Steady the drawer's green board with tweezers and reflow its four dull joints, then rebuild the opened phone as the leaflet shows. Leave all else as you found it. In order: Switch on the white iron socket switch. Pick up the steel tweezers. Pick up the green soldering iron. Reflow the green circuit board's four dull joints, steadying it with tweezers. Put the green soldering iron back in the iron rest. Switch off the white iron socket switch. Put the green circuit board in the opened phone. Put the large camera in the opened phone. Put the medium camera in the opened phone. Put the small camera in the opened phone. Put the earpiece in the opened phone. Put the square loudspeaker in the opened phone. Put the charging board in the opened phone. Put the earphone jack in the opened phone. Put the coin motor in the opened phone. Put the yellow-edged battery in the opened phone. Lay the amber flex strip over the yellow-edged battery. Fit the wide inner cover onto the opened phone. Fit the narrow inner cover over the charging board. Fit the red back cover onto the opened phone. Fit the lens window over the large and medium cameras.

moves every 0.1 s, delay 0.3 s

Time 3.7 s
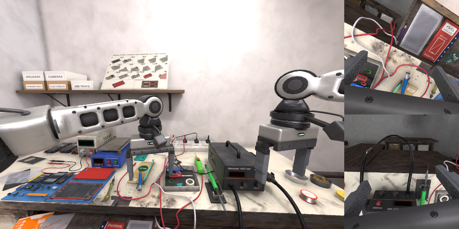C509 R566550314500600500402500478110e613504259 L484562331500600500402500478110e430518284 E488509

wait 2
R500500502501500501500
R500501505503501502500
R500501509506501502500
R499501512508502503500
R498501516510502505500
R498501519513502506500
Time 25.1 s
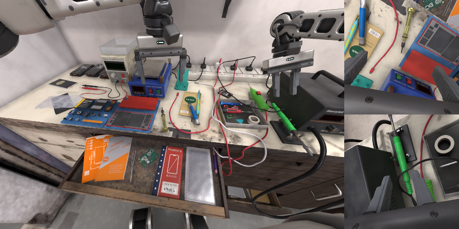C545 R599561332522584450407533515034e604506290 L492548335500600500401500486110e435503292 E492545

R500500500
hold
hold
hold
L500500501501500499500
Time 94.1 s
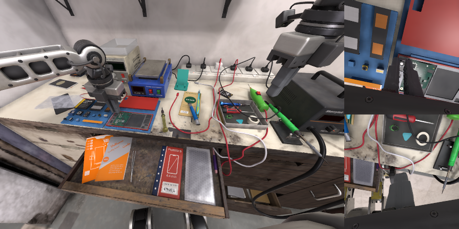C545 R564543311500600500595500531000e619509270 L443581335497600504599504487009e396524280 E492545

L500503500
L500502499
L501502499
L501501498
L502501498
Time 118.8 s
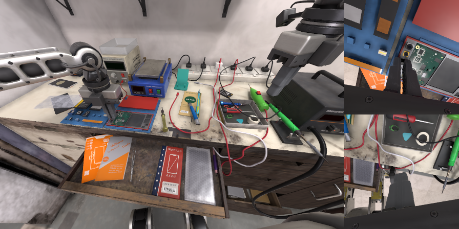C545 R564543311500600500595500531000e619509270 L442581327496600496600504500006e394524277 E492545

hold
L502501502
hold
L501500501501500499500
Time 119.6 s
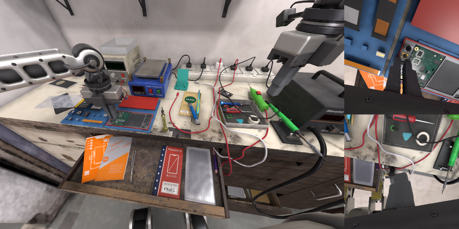C545 R564543311500600500595500531000e619509270 L442582328497600497600503501006e394525278 E492545

hold
hold
hold
hold
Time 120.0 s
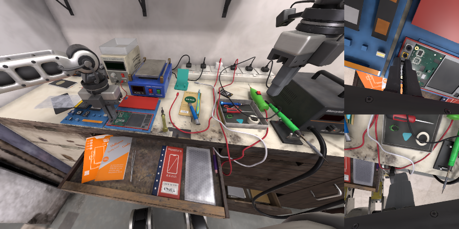C545 R564543311500600500595500531000e619509270 L442582328500600500600500501006e392525276 E492545

L500500500500500500507
hold
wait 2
L500498500
L500493500
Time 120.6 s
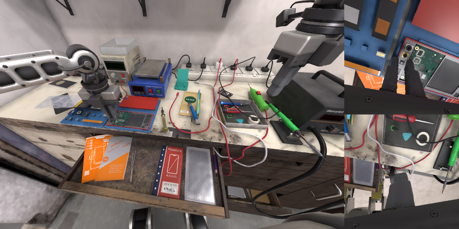C545 R564543311500600500595500531000e619509270 L442582328500600500600500501013e392525276 E492545

L493488499
L481486498500502500500
L466487495500504500500
L453491493500504500500
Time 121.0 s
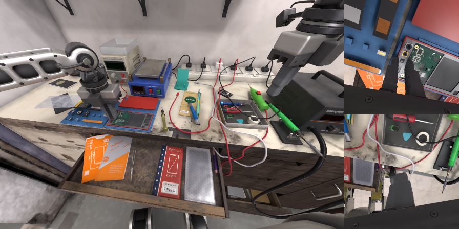C545 R564543311500600500595500531000e619509270 L442580328500600500600500501013e392525276 E492545

L445495491500505500500e477497468
L442498491500506500500e479500468
L446500492500505500500e483502471
L453503493500504500500
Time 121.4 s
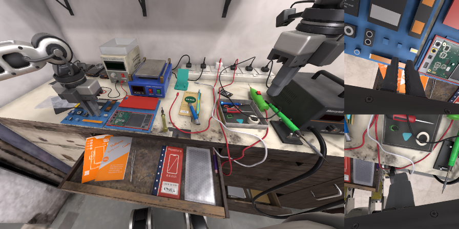C545 R564543311500600500595500531000e619509270 L426576325500600500600500495013e385524268 E492545

L466503495500503501500
L482504497500502501500
L493503499
hold
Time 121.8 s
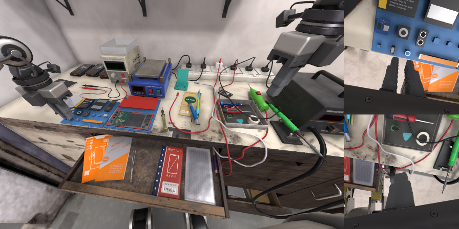C545 R564543311500600500595500531000e619509270 L404576322501600500599499488013e378524255 E492545

hold
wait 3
L501506507
L502511513
L501512510
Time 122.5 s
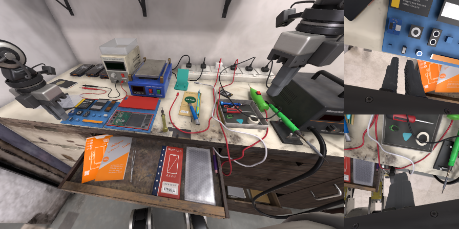C545 R564543311500600500595500531000e619509270 L401577321500600500599500487013e377525253 E492545

L500508503
L500505500
L500503500
hold
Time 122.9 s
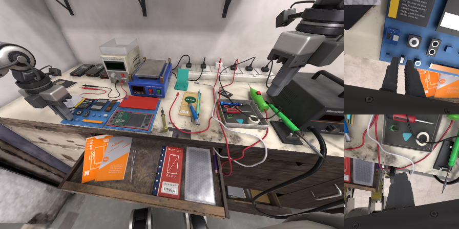C545 R564543311500600500595500531000e619509270 L401581325500600500599500487013e378526256 E492545

hold
L500500500500500500495
hold
hold
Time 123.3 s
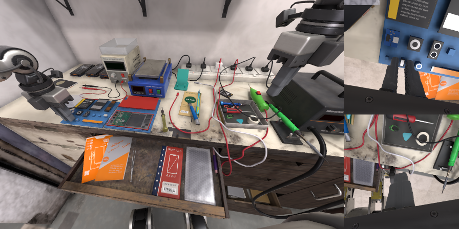C545 R564543311500600500595500531000e619509270 L401582325500600500599500487013e378526256 E492545

hold
L502497500
L505494500
L514492499
L525492498499500501500
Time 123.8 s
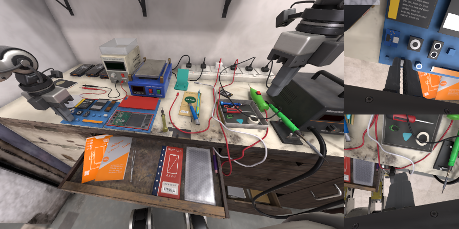C545 R564543311500600500595500531000e619509270 L401582325500600500599500487007e378526256 E492545

L538493498
L547496497499500502500
L550499497499501502500
L550501497499501502500
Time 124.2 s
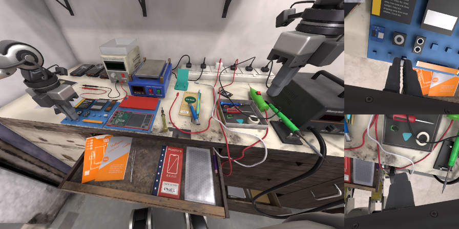C545 R564543311500600500595500531000e619509270 L409579325499600500599501487007e379525258 E492545

L547503497e519496525
L541505497499500501500e518497522
L528506498499500501500e513500515
L515507499e508502509
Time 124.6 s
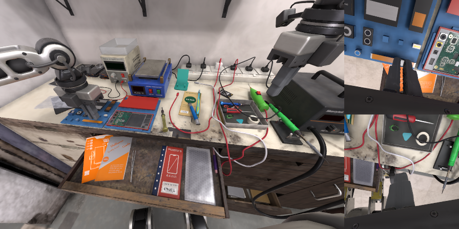C545 R564543311500600500595500531000e619509270 L431579323496600498599504486007e385524268 E492545

L506505500e503500503
Le501501501
L500501500
hold
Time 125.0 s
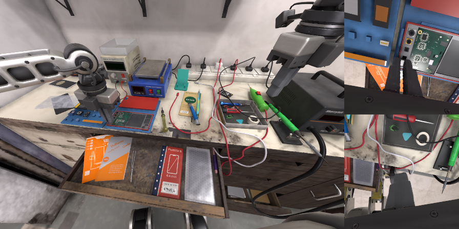C545 R564544311500600500595500531000e619509270 L441581323495600497599505486007e391524275 E492545

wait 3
L500502500
L500503500
L500503500
L500503500
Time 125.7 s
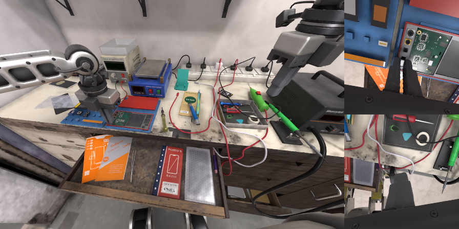C545 R564543311500600500595500531000e619509270 L441582323495600497599505486007e391524275 E492545

L501502501
hold
L502501502
hold
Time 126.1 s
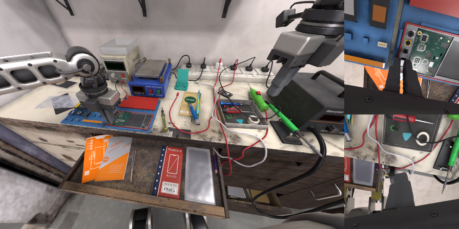C545 R564543311500600500595500531000e619509270 L441583323495600497599505486007e391525275 E492545

L502501501501500499500
hold
L500501500501500499500
hold
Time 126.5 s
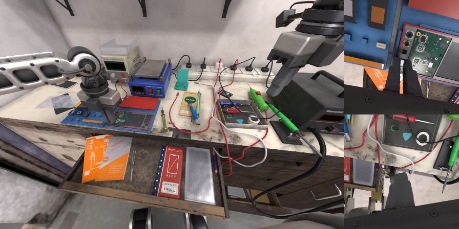C545 R564543311500600500595500531000e619509270 L442583323495600497599505486007e391525276 E492545

hold
hold
hold
hold
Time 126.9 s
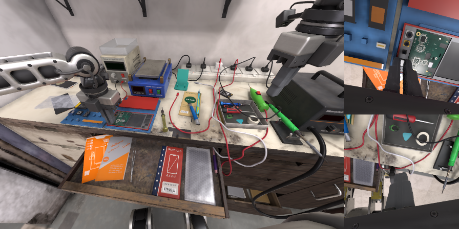C545 R564543311500600500595500531000e619509270 L442583323496600498599504486007e391525275 E492545

hold
L500499500
L500498500
L500498500
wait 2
L499500501503500500500
L498501502506500500500
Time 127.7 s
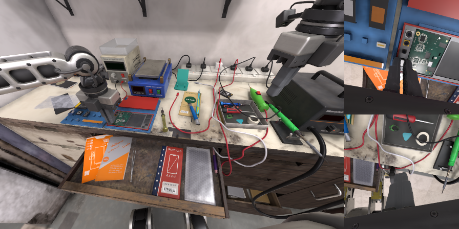C545 R564543311500600500595500531000e619509270 L442582323496600498599504486007e391525275 E492545

L498502501505500500500
L500502500
L501501499
L502501498
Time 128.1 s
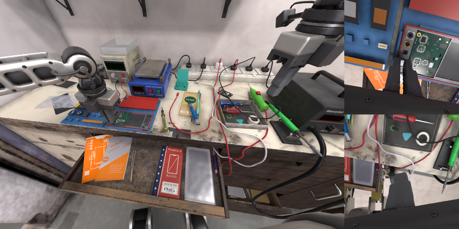C545 R564543311500600500595500531000e619509270 L441582323496600504599504486007e390525274 E492545

L502501498
L501501498
L501501499499500499500
hold
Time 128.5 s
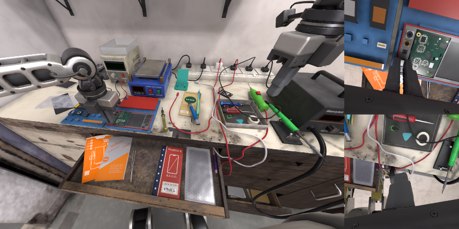C545 R564543311500600500595500531000e619509270 L442583323496600504599505486007e389525273 E492545

L500501500499500499500
hold
L499501501
hold
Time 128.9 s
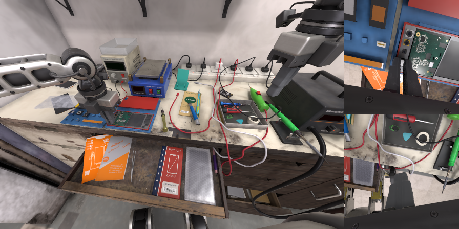C545 R564543311500600500595500531000e619509270 L442583323497600504599504486007e389525273 E492545

hold
hold
hold
L500501500500500500506
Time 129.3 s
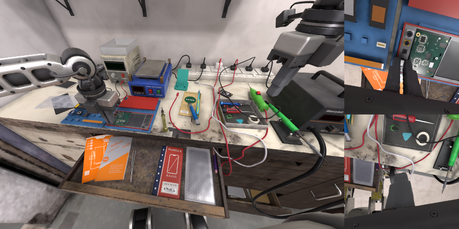C545 R564543311500600500595500531000e619509270 L442583323497600503599503486007e389525273 E492545

hold
hold
hold
L500498500
L500494500
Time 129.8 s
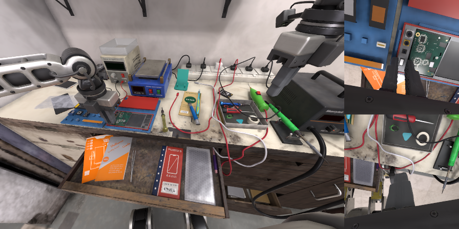C545 R564543311500600500595500531000e619509270 L442583323497600503599503486013e389525273 E492545

L495489501
L485485503
L472485506499500499513
L459489509
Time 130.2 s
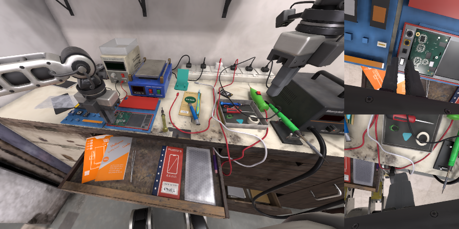C545 R564543311500600500595500531000e619509270 L442582323497600503599503486013e389525273 E492545

L450495510499500499500
L446498511499500499500
L450500510498499499500e492500488
L458502509e495500492
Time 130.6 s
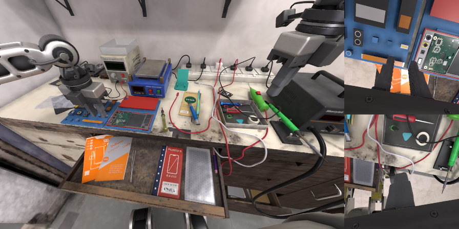C545 R564543311500600500595500531000e619509270 L430576325498600502599502486026e385524268 E492545

L470503506500500500500e497499495
L484504503500500500500e498500496
L494502502e499501498
hold
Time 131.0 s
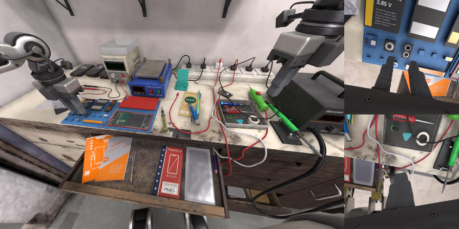C545 R564543311500600500595500531000e619509270 L409576329500600500599500487026e382524263 E492545

hold
hold
hold
hold
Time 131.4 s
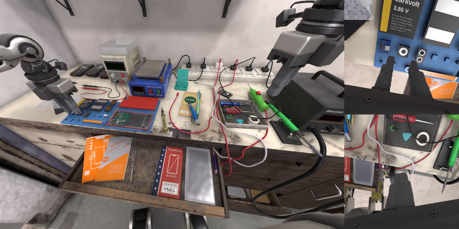C545 R564543311500600500595500531000e619509270 L405577330500600500599500487026e381524262 E492545

L501506507
L502511512
L502512509
L500508504
L500505501
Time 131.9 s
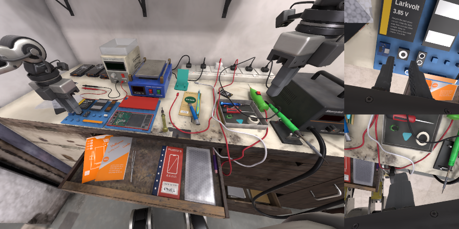C545 R564543311500600500595500531000e619509270 L405579332500600500599500487026e382525263 E492545

L500503500
hold
hold
L500500500500500500492
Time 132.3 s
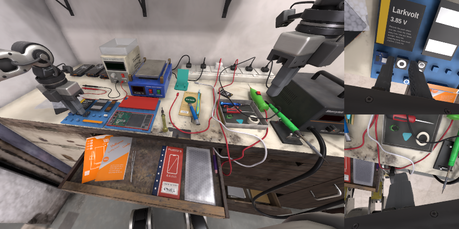C545 R564543311500600500595500531000e619509270 L405582334500600500599500487026e383526265 E492545

hold
hold
hold
hold
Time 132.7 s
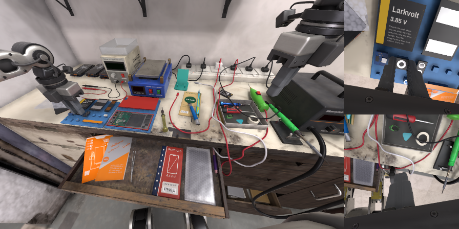C545 R564543311500600500595500531000e619509270 L405582334500600500599500487020e383526265 E492545

hold
L502497500
L506494499
L518492499
L532493498500500499500
L545494498
L553496498
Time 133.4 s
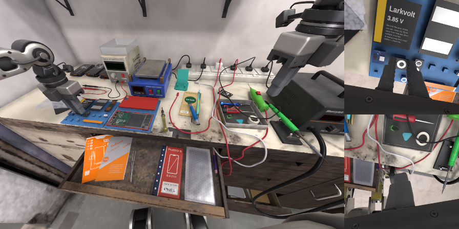C545 R564543311500600500595500531000e619509270 L407580334500600500599500487020e383526265 E492545

L556497497501501500500
L556498497
L556499497501500499500e522496522
L556501497e524496522
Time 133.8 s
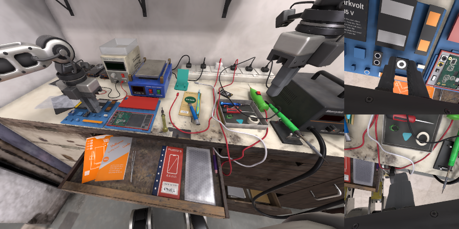C545 R564543311500600500595500531000e619509270 L427578333501600500599499487020e387525271 E492545

L556501497500500499500e528497523
L556502497e531499523
L553503498500500499500e532500521
L549504498501500499500
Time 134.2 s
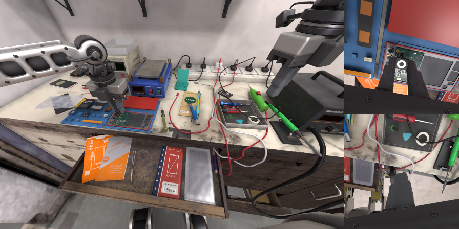C545 R564543311500600500595500531000e619509270 L452578332501600501599499487020e396524280 E492545

L535505498
L521506499
L509506500500500499500
L502504500
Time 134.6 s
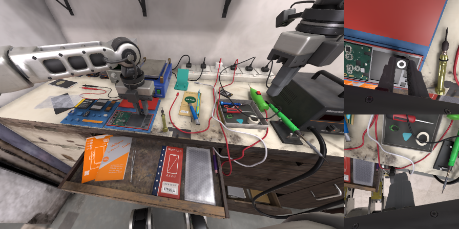C545 R564543311500600500595500531000e619509270 L474579330502600502599498486020e410523289 E492545

hold
hold
hold
hold
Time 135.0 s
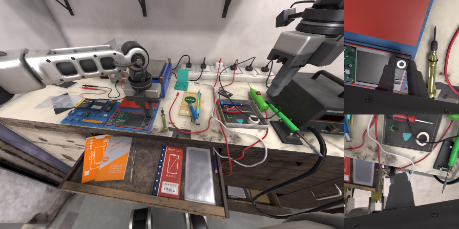C545 R564543311500600500595500531000e619509270 L477581330503600502599497487020e414524291 E492545

hold
L500502500
L501503499
L501504499500501500500
L500503500
L499501500
L498501499
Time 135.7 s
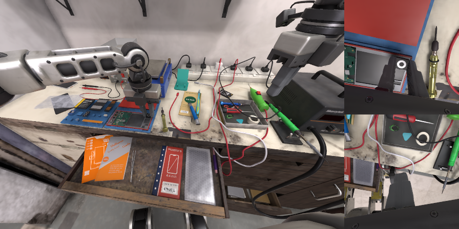C545 R564543311500600500595500531000e619509270 L477582330503600502599497486020e414524291 E492545

L498501498
L498501498
L499500499500500501500
L499500500
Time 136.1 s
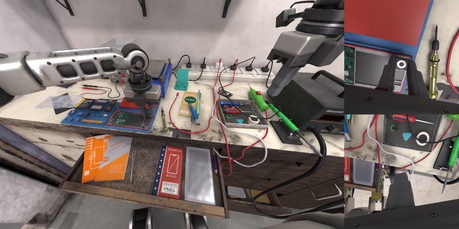C545 R564543311500600500595500531000e619509270 L477582330503600502599497485020e414525291 E492545

L500500500499500501500
L501500501
hold
hold
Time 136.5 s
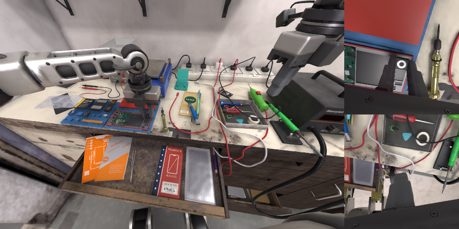C545 R564543311500600500595500531000e619509270 L477583329502600502599498485020e413525291 E492545

hold
hold
hold
L500500500500500500504
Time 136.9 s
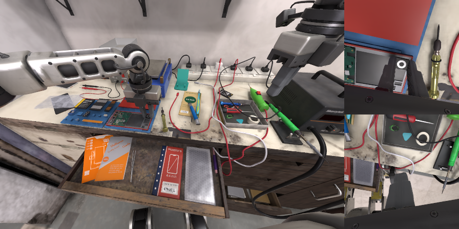C545 R564543311500600500595500531000e619509270 L477583330502600501599499485020e414525291 E492545

hold
hold
hold
L500498500
L499493500
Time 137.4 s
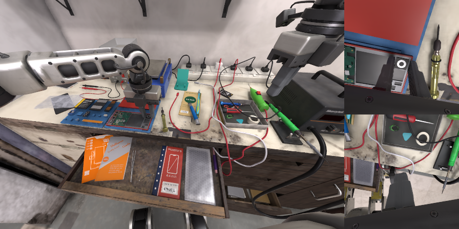C545 R564543311500600500595500531000e619509270 L477583330502600501599499486024e414525291 E492545

L493488501500504500490
L481486501500510500500
L466488502500518501500
L451492503500526501500
L443496504500531500500
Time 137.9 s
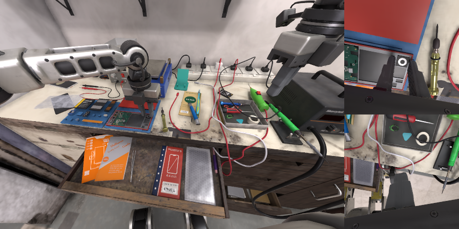C545 R564543311500600500595500531000e619509270 L476580330502600501599499483014e413523291 E492545

L441497504499533500500
L441498504499534501500
L441498504500533501500
L440499504500533500500
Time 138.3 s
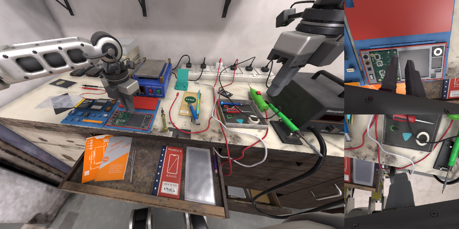C545 R564543311500600500595500531000e619509270 L456576331501600501587499450014e401523283 E492545

L441500504500533500500e481500479
L441501504500533501500
L441501505500534501500
L444501504500532500500
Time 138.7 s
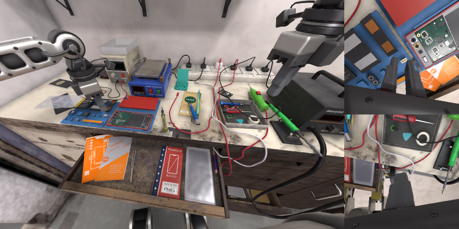C545 R564543311500600500595500531000e619509270 L431575333501600500553500415014e389525273 E492545

L451502503500528500500
L464503502500520501500
L481504502500511501500
L493503501
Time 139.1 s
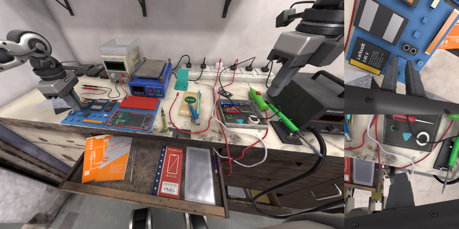C545 R564543311500600500595500531000e619509270 L405576335501600500507500400014e383525266 E492545

L498501500500501500500
hold
hold
hold
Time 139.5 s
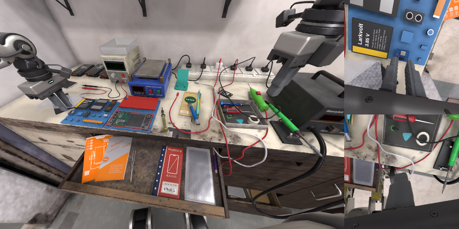C545 R564543311500600500595500531000e619509270 L395577335500600500487500401014e382526264 E492545

hold
L507506500
L512511499
L509511499
L503508500
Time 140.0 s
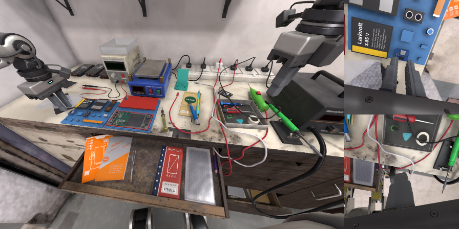C545 R564543311500600500595500531000e619509270 L395577335500600500487500401014e382526264 E492545

L501505500
L500503500
hold
hold
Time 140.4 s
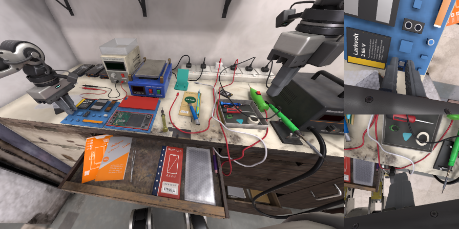C545 R564543311500600500595500531000e619509270 L398581335500600500487500401014e382528264 E492545

L500500500500500500495
hold
hold
hold
